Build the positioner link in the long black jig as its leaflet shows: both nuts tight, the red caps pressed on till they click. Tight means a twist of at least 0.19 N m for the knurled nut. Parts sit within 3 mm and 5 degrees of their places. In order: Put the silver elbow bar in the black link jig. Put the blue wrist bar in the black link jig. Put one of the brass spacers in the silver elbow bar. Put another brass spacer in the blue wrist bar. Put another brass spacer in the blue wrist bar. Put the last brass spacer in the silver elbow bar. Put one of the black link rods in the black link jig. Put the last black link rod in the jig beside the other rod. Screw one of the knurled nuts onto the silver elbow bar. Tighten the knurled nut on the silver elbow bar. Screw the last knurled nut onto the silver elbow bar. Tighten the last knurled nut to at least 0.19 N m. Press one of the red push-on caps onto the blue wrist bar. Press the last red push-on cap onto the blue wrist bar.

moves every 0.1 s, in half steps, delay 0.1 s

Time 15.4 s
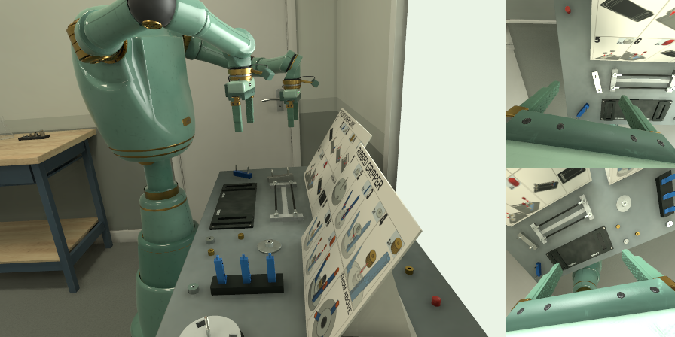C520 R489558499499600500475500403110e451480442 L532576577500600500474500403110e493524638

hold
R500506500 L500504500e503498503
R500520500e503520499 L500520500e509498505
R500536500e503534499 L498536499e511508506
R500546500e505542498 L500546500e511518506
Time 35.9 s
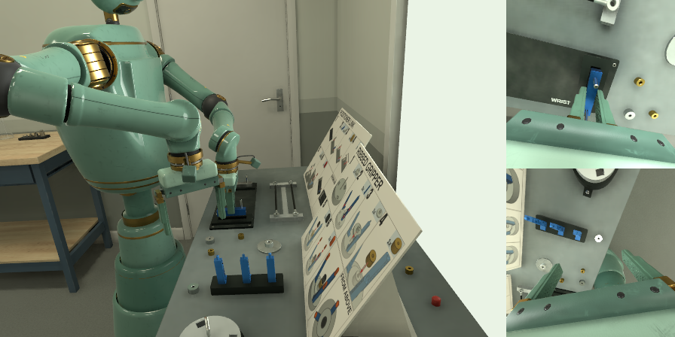C520 R462591417500600500411500454110e401510387 L473621490500600500495500400017e462553561

L500510500
L499510502
L497510501
L499510502
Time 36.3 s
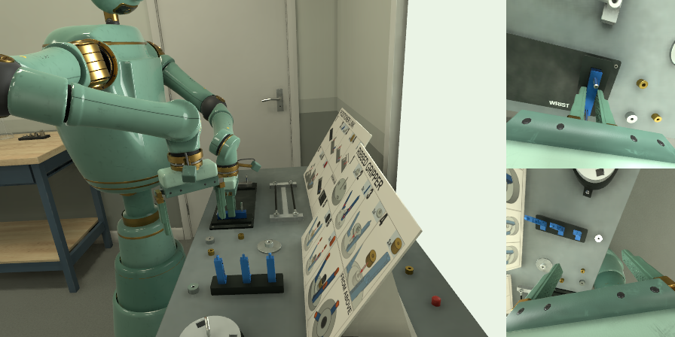C520 R462591417500600500411500454110e401510387 L474624490500600500495500400017e461554561

L500510500
L500510500
L499508502
hold
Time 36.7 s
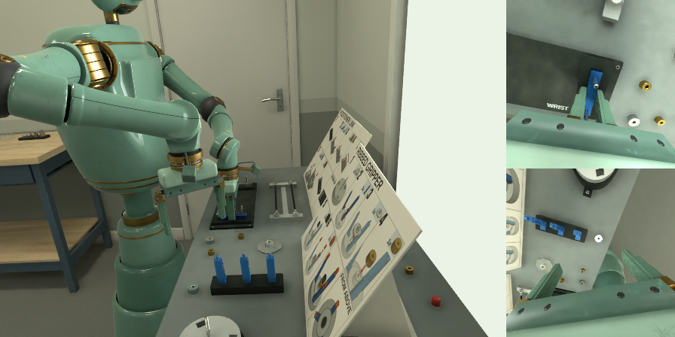C520 R462591417500600500411500454110e401510387 L473626490500600500495500400017e460554560

hold
L500500500
hold
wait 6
L500500500500500500523
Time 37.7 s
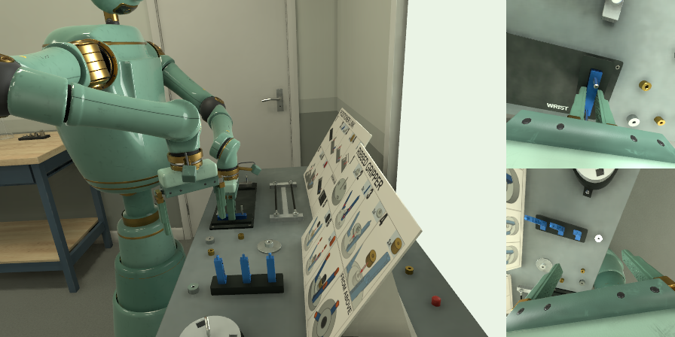C520 R462591417500600500411500454110e401510387 L473626490500600500495500400017e460554560

hold
hold
hold
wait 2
R499510515 L499490502
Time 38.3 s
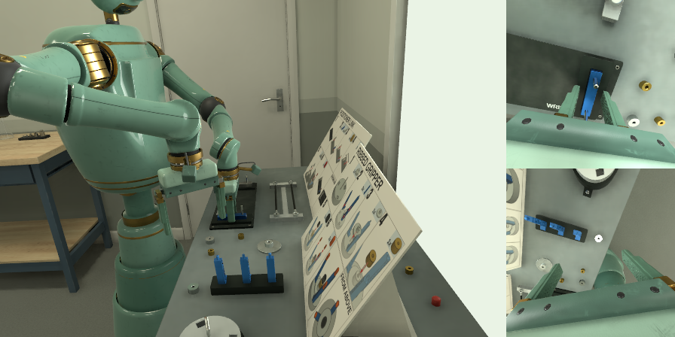C520 R462591417500600500411500454110e401510387 L474626490500600500495500400040e460554560

R498524533500500500460 L499476502
R497542559500502500460 L500454506
R497560582500504500460 L500434517
R496574597500504500460 L499424538
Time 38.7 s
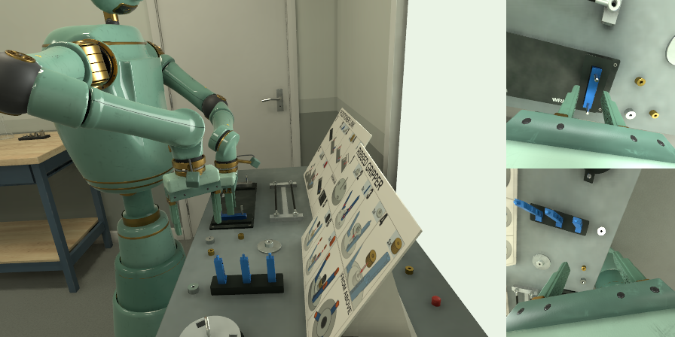C520 R461598426500600500411500455070e407510387 L473619491500600500495500400040e462553562

R497580599500504500466e603538532 L498428561
R496578584e587548537 L498446591
R495572560 L496462612
R496552533 L496472625
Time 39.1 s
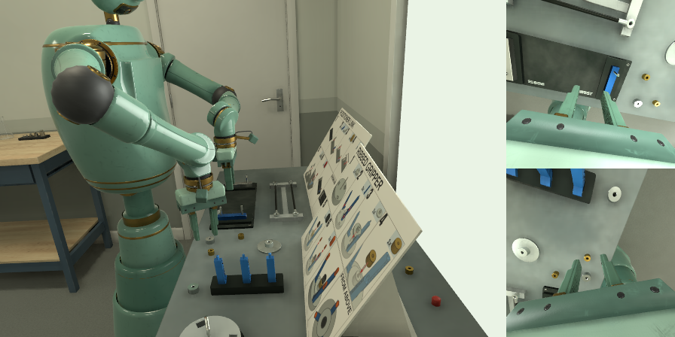C520 R461615445499600499410499457036e429517394 L473605507501600499495499400040e470548577

R498532512 L495482628
R499516504 L495484628
L496484631
L496484631e461480622
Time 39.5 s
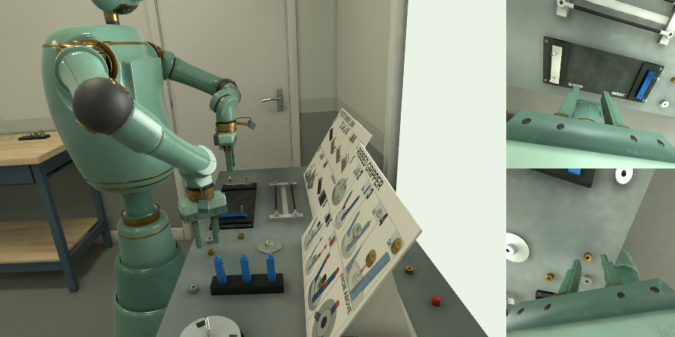C520 R460622448500600500410499457036e435522398 L473601535501600499495499400040e470543604

R500498500 L496486631e447478619
L494486630e438470615
L496484631e427464609
L496484629
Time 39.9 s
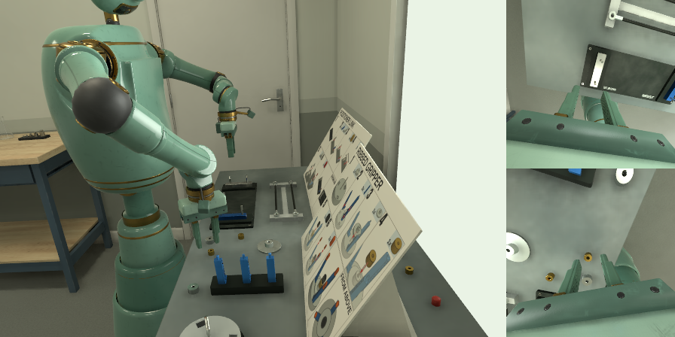C520 R460622448500600500410500457036e434522398 L473597563500600499495499400040e459538631

L496486631
L496486631
L495484628
L496484629
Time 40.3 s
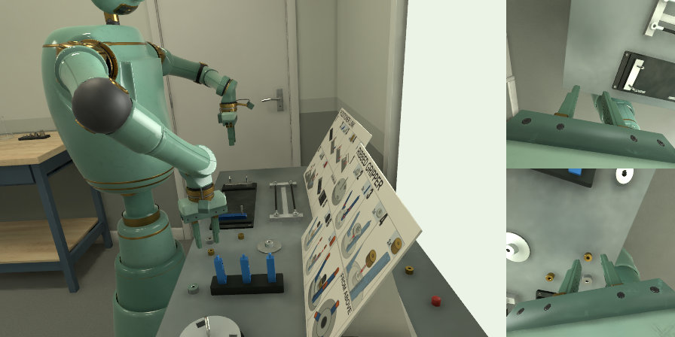C520 R460622448500600500410500457036e434522397 L472594591500600499495499400040e440528652

L497484627
L496486618
L496490603
L497494576
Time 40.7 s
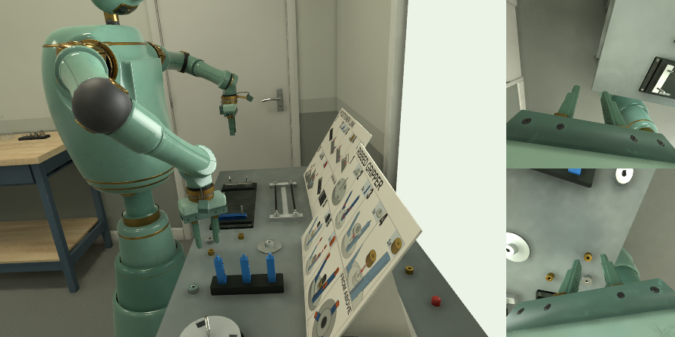C520 R460622448500600500410500457036e434522397 L472591618500600499495499400040e420515662

L500496547
L499498521
L500500506
hold
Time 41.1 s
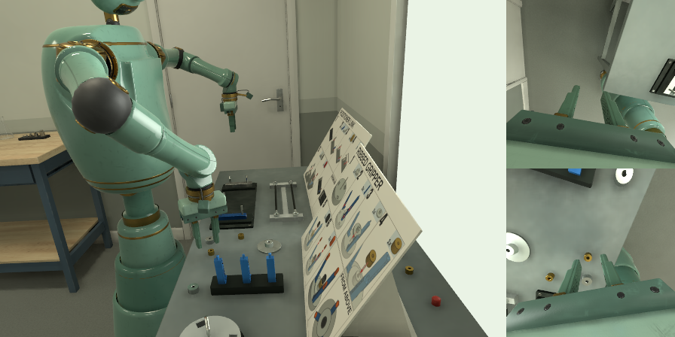C520 R460622448500600500410500457036e434522397 L472590627500600500495500400040e414510663

hold
R501506503
R504514506500502500500
R504524506
R505530504
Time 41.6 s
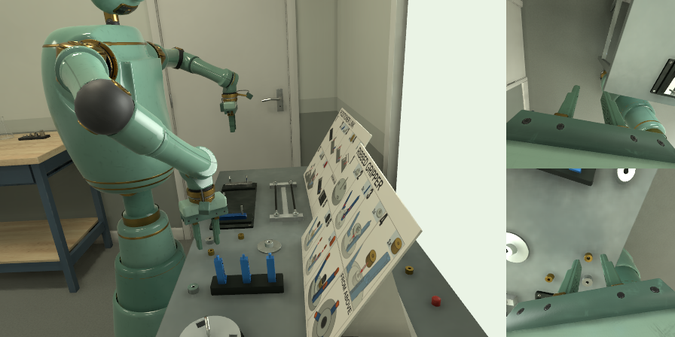C520 R461623449500600500409499458036e435523398 L472591627500600500495500400040e414510663

R503526503
R502518501
hold
hold
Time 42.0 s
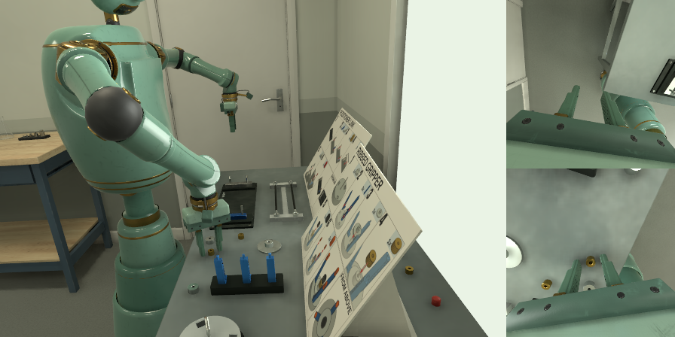C520 R462629450499600500409499458036e438527400 L472591627500600500495500400040e414510663

hold
R500500500500500500464
hold
hold
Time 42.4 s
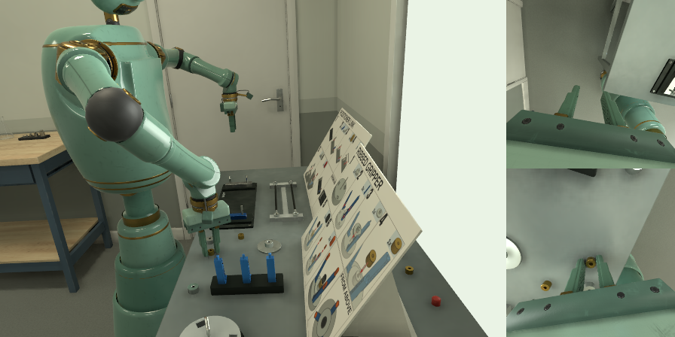C520 R462629450500600500409499458015e438527400 L472591627500600500495500400040e414510663

hold
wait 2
R498486499
R499472502
R500450511
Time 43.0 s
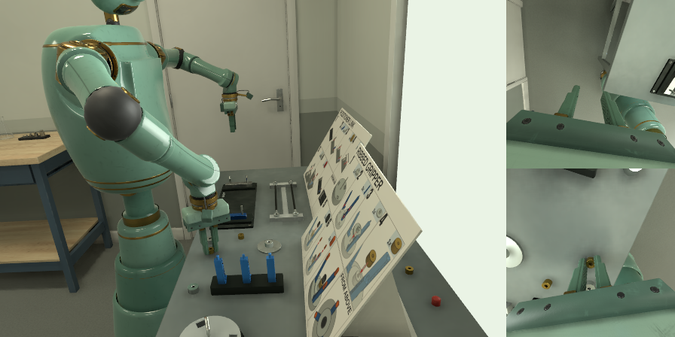C520 R462627450500600500409500458015e437526400 L472591627500600500495500400040e414510663

R501434526500500500500
R503432555
R505440579500500500500e551482530
R506458603
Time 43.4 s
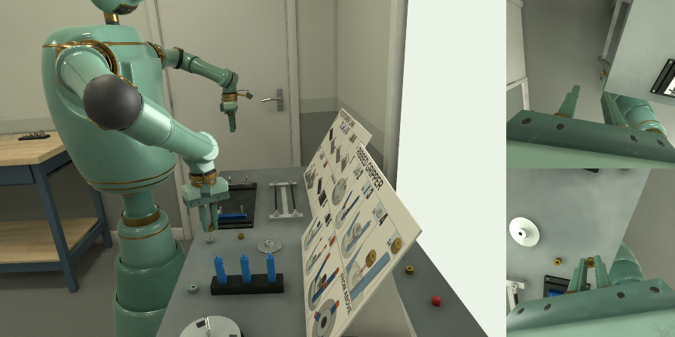C520 R462614458500600500409500458015e438521400 L472590627500600500495500400040e414510663

R507476618
R506486626
R507490629
R507492629
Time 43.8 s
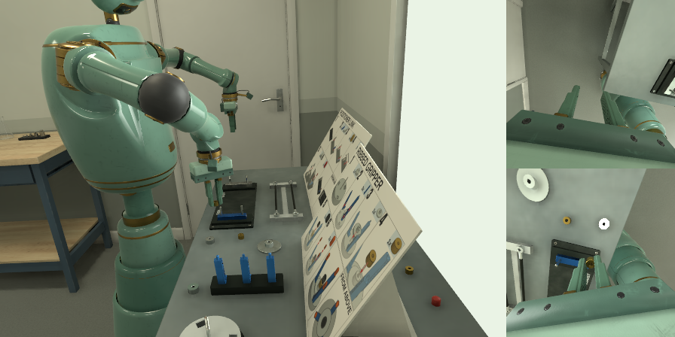C520 R464609484500600499409500458015e456523415 L472591627500600500495500400040e414510663

R507492629
R505492628
R505492628
R507492629503500499500
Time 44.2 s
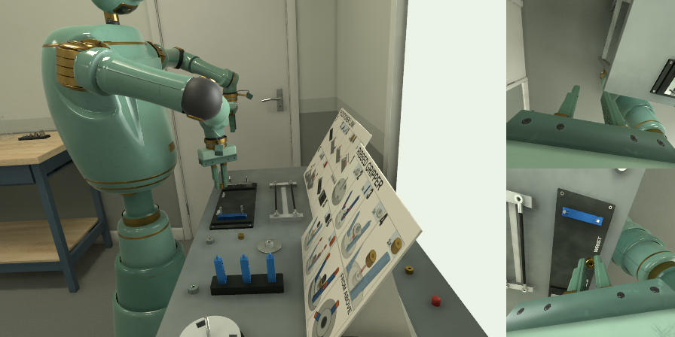C520 R465607512500600499409499458015e469528441 L472591627500600500495500400040e414510663

R508492627
R507494624
R506498620
R507506601
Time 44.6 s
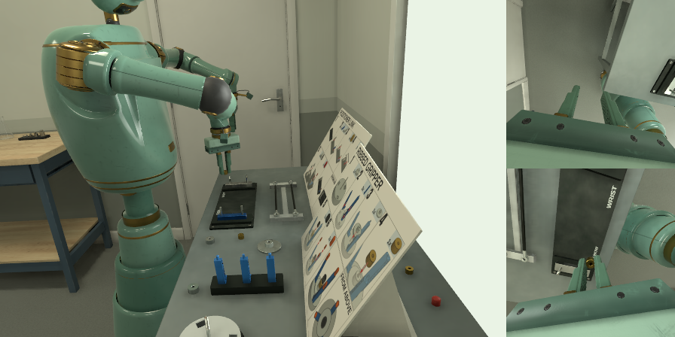C520 R467606540500600499409499458015e472531468 L472591627500600500495500400040e414510663

R505512577503500499500
R504516546
R506516519
R503512503
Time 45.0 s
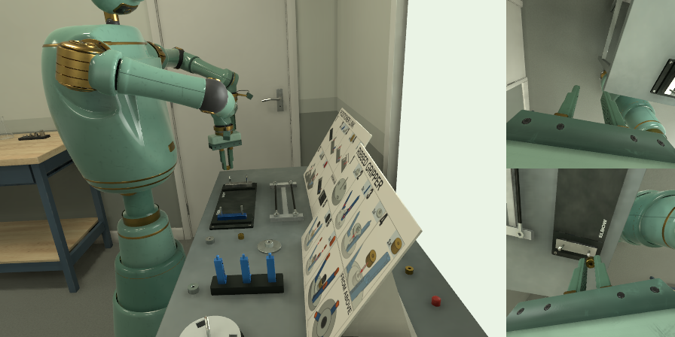C520 R468609555500600500409500458015e469533485 L472591627500600500495500400040e414510663

hold
hold
hold
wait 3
R502502501
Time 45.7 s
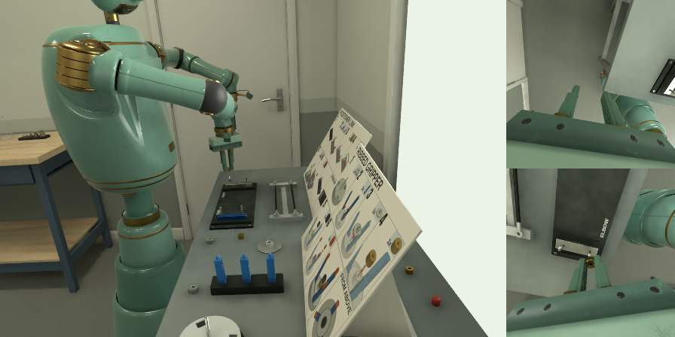C520 R468610555500600500409500458015e469534486 L472591627500600500495500400040e414510663

R502506501
R501510503
R501510503
R500510500
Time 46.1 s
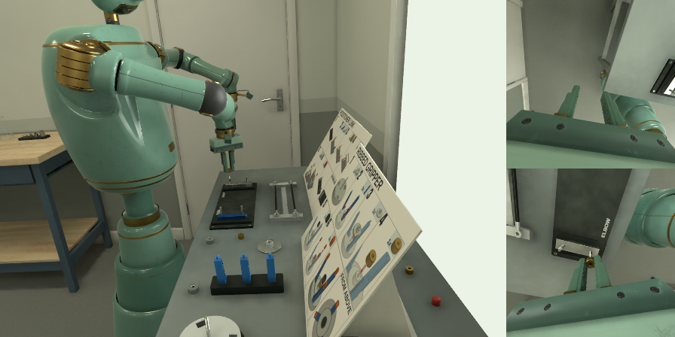C520 R469611556500600500409500458015e468534486 L472591627500600500495500400040e414510663

R498510499
R498510499
R500510500
R500510500e494514500
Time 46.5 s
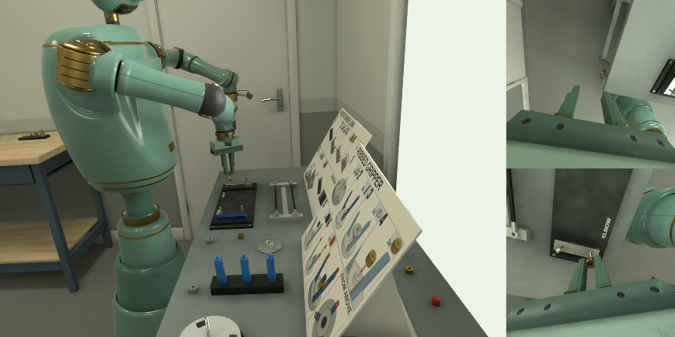C520 R469614556500600500409500458015e467536487 L472591627500600500495500400040e414510663

R500510500
R501512498
R499510497
R501512498
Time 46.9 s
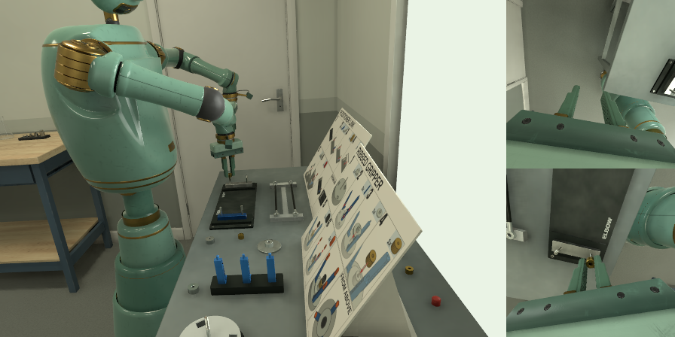C520 R469616556500600500409500458015e466538487 L472591627500600500495500400040e414510663

R500512500
R500510500
R501510498
R501512498
